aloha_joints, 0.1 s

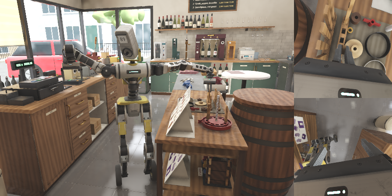R joints 19 122 -5 102 123 -98 8, 303 -453 376, 0 0 -100, 0 -100 0, 110. L joints 83 120 -112 38 -35 87 -112, 27 731 147, 48 -20 -85, -38 -93 0, 11. Torso joints 425. Base. Camera 1791 -193 645, -94 17 -28, 18 98 -2
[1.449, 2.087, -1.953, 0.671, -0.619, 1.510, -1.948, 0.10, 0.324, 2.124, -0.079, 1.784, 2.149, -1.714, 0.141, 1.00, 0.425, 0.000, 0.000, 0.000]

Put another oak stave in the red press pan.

[1.372, 2.105, -1.869, 0.704, -0.615, 1.528, -1.918, 0.00, 0.324, 2.124, -0.079, 1.784, 2.149, -1.714, 0.141, 1.00, 0.425, 0.000, 0.000, 0.000]
